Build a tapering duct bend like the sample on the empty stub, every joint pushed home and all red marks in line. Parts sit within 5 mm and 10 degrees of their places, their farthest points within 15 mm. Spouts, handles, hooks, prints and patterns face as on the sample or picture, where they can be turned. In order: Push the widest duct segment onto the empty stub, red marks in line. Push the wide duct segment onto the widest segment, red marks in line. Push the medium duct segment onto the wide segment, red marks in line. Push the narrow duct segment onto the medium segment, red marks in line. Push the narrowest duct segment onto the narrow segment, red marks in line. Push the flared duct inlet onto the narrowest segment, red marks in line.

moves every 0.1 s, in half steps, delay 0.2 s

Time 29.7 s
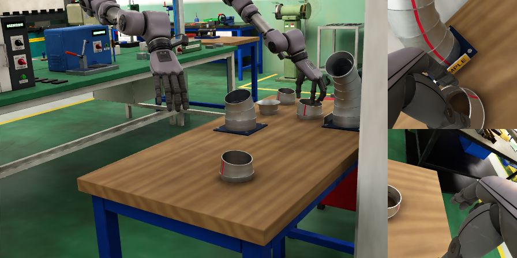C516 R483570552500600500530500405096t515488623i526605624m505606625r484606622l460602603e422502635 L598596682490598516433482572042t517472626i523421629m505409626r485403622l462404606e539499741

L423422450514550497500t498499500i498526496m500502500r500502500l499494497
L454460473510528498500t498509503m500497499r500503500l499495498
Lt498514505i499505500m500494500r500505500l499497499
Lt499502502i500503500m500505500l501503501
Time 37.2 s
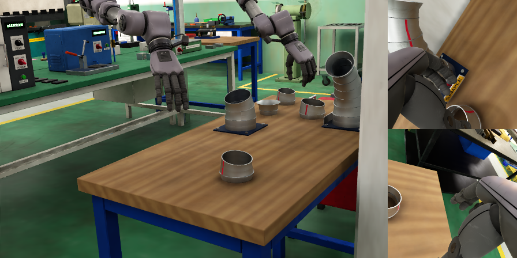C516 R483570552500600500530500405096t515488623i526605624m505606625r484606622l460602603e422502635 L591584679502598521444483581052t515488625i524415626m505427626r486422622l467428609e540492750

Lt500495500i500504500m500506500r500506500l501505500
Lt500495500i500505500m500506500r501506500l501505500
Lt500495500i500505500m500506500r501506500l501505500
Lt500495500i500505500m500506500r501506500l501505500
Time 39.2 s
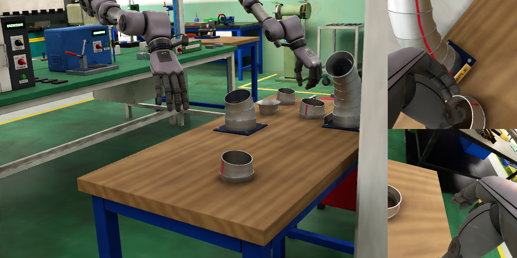C516 R483570552500600500530500405096t515488623i526605624m505606625r484606622l460602603e422502635 L603593686491598516433481572028t515474624i522431625m505431625r487432621l468433610e543495742

L520528511497492503500t500512500i501490500m500489500r499489500l498489500
Lt500512500i501489500m500489500r499489500l497487500
Lt500511500i501489500m500490500r499489500l498489499
L500500500t500511500i501489500m500490500r499489500l498491498
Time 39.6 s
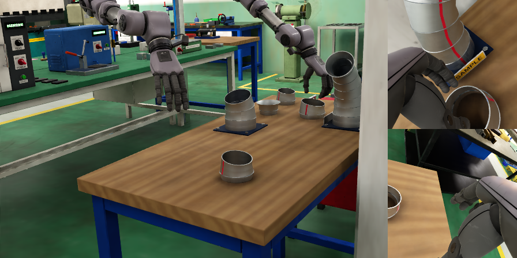C516 R483570552500600500530500405096t515488623i526605624m505606625r484606622l460602603e422502635 L609599689486598513428481567056t515489625i524418626m505417625r486418621l465418610e544498734

Lt500511500i501490500m500490500r499489500l498491497
Lt500511500i501490500m500489500r499491500l498491497
Lt500511499i501491500m500489500r499490500l498491496
Lt500510498i501492499m500489499r499490500l498492496
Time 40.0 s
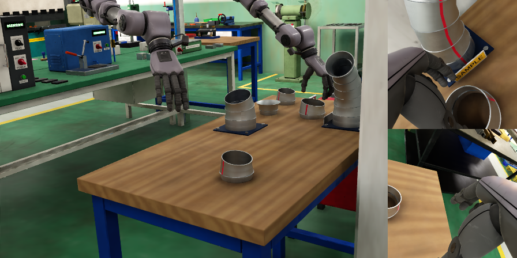C516 R483570552500600500530500405096t515488623i526605624m505606625r484606622l460602603e422502635 L609599689486598513428481567081t515501625i525405626m505406626r485405621l462406607e544498734

Lt500510496i501491496m500489497r499489498l498492495
Lt500509496i501492496m500491497r499491497l499495497
Lt500506497i501494497m500495498
Lt500502499i501495497
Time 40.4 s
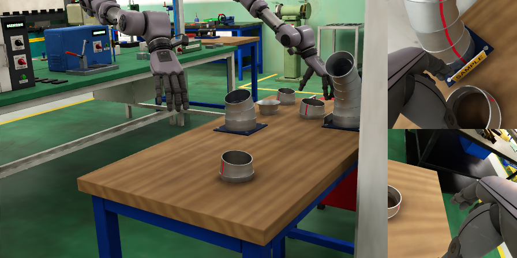C516 R483570552500600500530500405096t515488623i526605624m505606625r484606622l460602603e422502635 L609599689486598513428481567096t515516621i526394624m505390623r484390620l460397603e544498734

hold
Ll500498498
hold
Ll499496497
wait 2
L499512501501494499500t500497501i500504501m500503501r500503502l501504502
L496526504501488499500t500494503i499506502m500507503r501507503l501505503
L493540504501488499500m500510503
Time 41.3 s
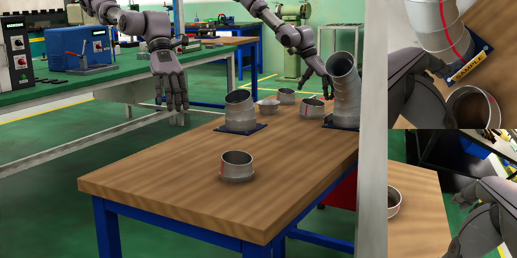C516 R483570552500600500530500405096t515488623i526605624m505606625r484606622l460602603e422502635 L609599689486598513428481567096t515517620i526393624m505388622r483388619l460396602e543499733

L495544506501492499500t500496502m500504502r501506501
L493542504t500495501m500504500r500504500
L493534504t500496501r500504500
L497520503t500496501m500501500
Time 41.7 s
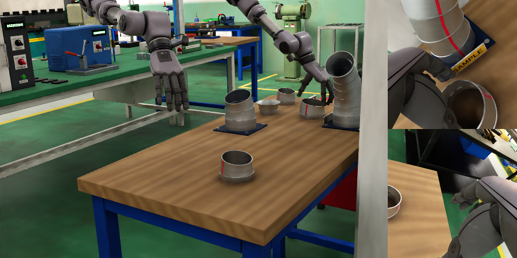C516 R483570552500600500530500405096t515488623i526605624m505606625r484606622l460602603e422502635 L608607690486598513423481561096t515512623i525402627m505396626r484396621l461401605e540503726

Lt500491502i500501500m500501500r500505500l501503501
Lt500493502
Lt500492502l501502501
hold
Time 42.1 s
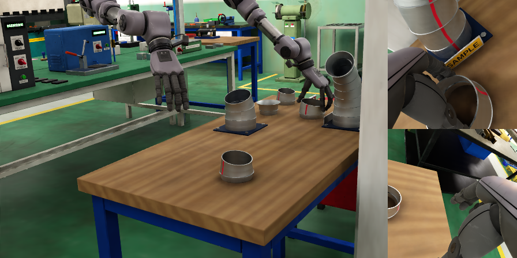C516 R483570552500600500530500405096t515488623i526605624m505606625r484606622l460602603e422502635 L608610690486598513423481561094t515509624i525401626m505398625r485401621l461403606e540504723

Lr500501500
hold
hold
Lt501495501i500501500
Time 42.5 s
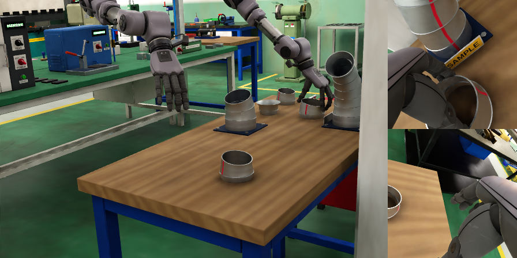C516 R483570552500600500530500405096t515488623i526605624m505606625r484606622l460602603e422502635 L608610690486598513423481561092t515507624i525401627m505399625r485403621l462404606e540504723

Lt501494501i500501500m500501500
L499498499t501491502i500503500m500502500r500501500l500501501
L497482497503502500500t501489502m500503500
L493462493503508500500t501488502i500503500r500501500
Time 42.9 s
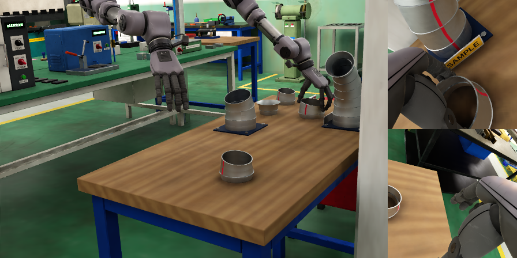C516 R483570552500600500530500405096t515488623i526605624m505606625r484606622l460602603e422502635 L608610691487598513423482561091t515507624i525403627m505399625r485403621l462404606e540504723

L478438479506524497500t500488502i500503500m500502500r500501500
L458420466507538496500t500490501i500503499m500504500l500499500
L436414454510546495500t500493501r500502500
L422414449513550498500t500494500i500500498l500501500
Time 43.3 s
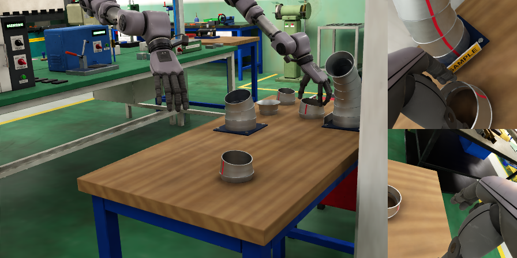C516 R483570552500600500530500405096t515488623i526605624m505606625r484606622l460602603e422502635 L605601688490598517430481569074t515495626i524410628m505402625r485404621l462407608e540499737

L412418445516550501500t499510498i501490498m500503500r500504500l501503501
L406422445516548501500t499510497i501494498m500505500r501506500
L428446460511534502500t500507498i500500499m500505500r501506500l501504502
L464476480506516503500t500500499m500505500r501506500l501507501
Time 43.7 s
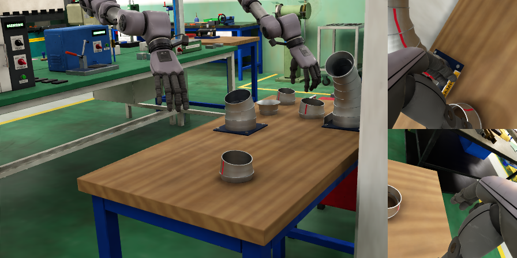C516 R483570552500600500530500405096t515488623i526605624m505606625r484606622l460602603e422502635 L589584678500596528456475586075t515495626i525404626m505406625r485408621l463409608e542492747

Lt500496500i499506500m500505500r501505500l502507501
Lt500495500i499506500m500505500r501505500l501505500
Lt500495500i499505500m500505500r500505500l501504500
L500500500500500500500t500496500i499506500m500505500r500505500l501504500
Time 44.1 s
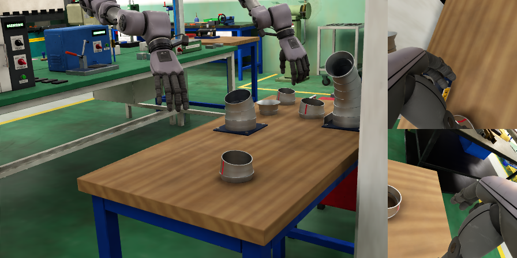C516 R483570552500600500530500405096t515488623i526605624m505606625r484606622l460602603e422502635 L582579674503595532466471590070t515497624i525409625m505413625r486415621l464417610e542492748

Lt500496500i499505500m500505500r500505500l501504500
Lt500495500i500505500m500505500r500505500l501504500
Lt500495500i500505500m500505500r500505500l501504500
Lt500495500i500505500m500505500r500505500l501504500
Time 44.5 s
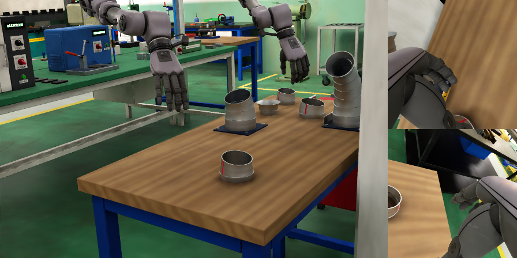C516 R483570552500600500530500405096t515488623i526605624m505606625r484606622l460602603e422502635 L582579674503595532466471590060t515492624i524416625m505418625r486421621l465421610e542492748

Lt500495500i500505500m500505500r500504500l501504500
Lt500495500i500505500m500505500r500504500l501504500
Lt500495500i500505500m500505500r500504500l501504500
Lt500495500i500505500m500505500r500504500l501505500
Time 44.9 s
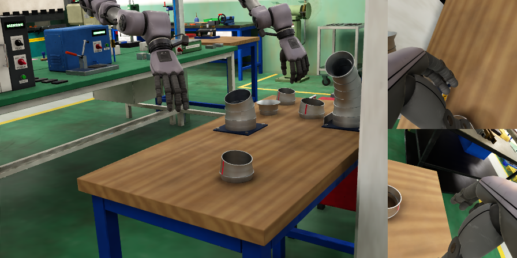C516 R483570552500600500530500405096t515488623i526605624m505606625r484606622l460602603e422502635 L582579674503595532466471590046t515485624i523422625m505426625r487428621l466427610e542492748

Lt500495500i500505500m500505500r500504500l501505500
Lt500495500i500505500m500505500r500504500l501505500
Lt500495500i500505500m500505500r500504500l501505500
Lt500495500i500505500m500505500r500504500l501506500
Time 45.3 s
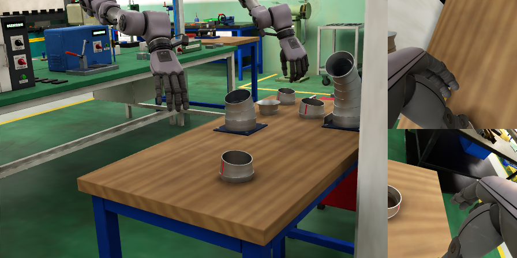C516 R483570552500600500530500405096t515488623i526605624m505606625r484606622l460602603e422502635 L582579674502595532466471590033t515479625i523429625m505432625r487433621l468433610e542492748

Lt500495500i500505500m500505500r500504500l501506500
Lt500495500i500505500m500505500r500504500l501506500
Lt500495500i500505500m500505500r500504500l501506500
Lt500495500i500505500m500505500r500504500l501506500
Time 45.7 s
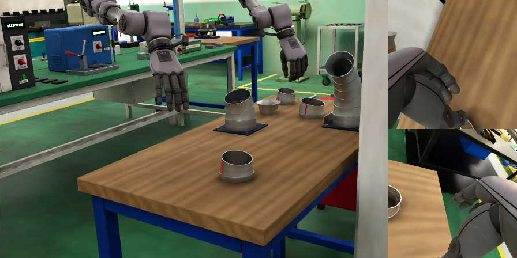C516 R483570552500600500530500405096t515488623i526605624m505606625r484606622l460602603e422502635 L582579674502595532466471590022t515474625i522435625m505438625r488437621l469439610e542492748

Lt500495500i500505500m500505500r500504500l501505500
Lt500494500i500505500m500505500r500504500
Lt500494500i499505500m500505500r500504500
Lt500494500i499505500m500504500r500505500
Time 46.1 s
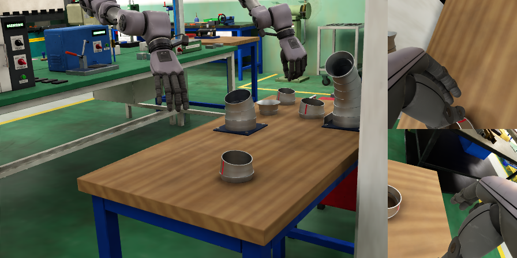C516 R483570552500600500530500405096t515488623i526605624m505606625r484606622l460602603e422502635 L582579674502595532466471590010t515468625i522441625m505444625r488442621l471447610e542492748

L503504503500498500500t500501500i500498500m500494500r500497500l498491500
L517516514496490502500t500506500i501493500m500490500r499492500l498492500
L538532524493480502500t500510500i501489500m500489500r499489500l498490500
L565548542490468502500t500511500i501489500m500488500r499488500l498490500
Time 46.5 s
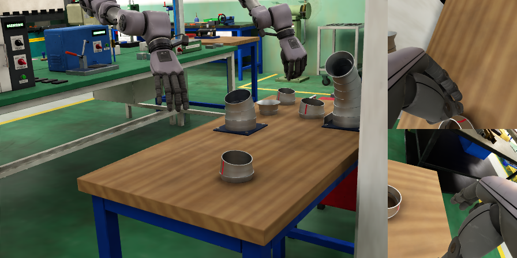C516 R483570552500600500530500405096t515488623i526605624m505606625r484606622l460602603e422502635 L583579674502595531465471589003t515463625i521444625m505445625r488445621l470443610e542492748

L584560551487460502500t500511500i501489500m500488500r499490500l498492500
L594560555486456503500t500511500i501489500m500488500r499489500l498489500
L591558552485456505500t500511500i501489500m500489500r499489500l498489500
L571548539486462503500t500511500i501489500m500490500r499489500l498489500
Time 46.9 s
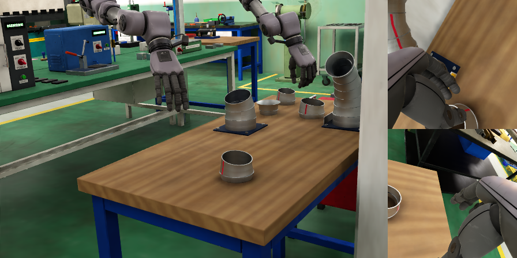C516 R483570552500600500530500405096t515488623i526605624m505606625r484606622l460602603e422502635 L596590683494597524446477581031t515476625i523430626m505430625r487430621l467432610e543494743

L545536525492472503500t500512500i501490500m500490500r499489500l498491500
L522520512496484502500t500512500i501490500m500489500r499489500l498489499
Lt500511500i501490500m500489500r499489500l498489498
Lt500511500i501489500m500489500r499490500l498490497
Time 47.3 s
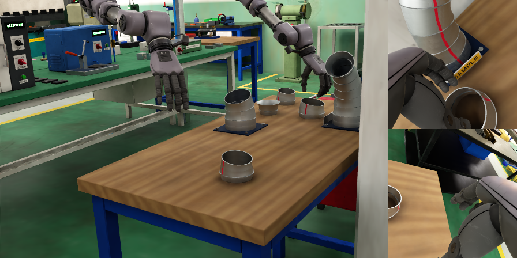C516 R483570552500600500530500405096t515488623i526605624m505606625r484606622l460602603e422502635 L609599690485598513429480567059t515490625i524416626m505416625r486415622l464417610e544498735

Lt500511500i501489500m500489500r499490500l498491496
Lt500511499i501491500m500489500r499492500l498491496
Lt500510497i501491498m500490499r499492500l498492496
Lt500509496i501491496m500490497r499489498l498493496
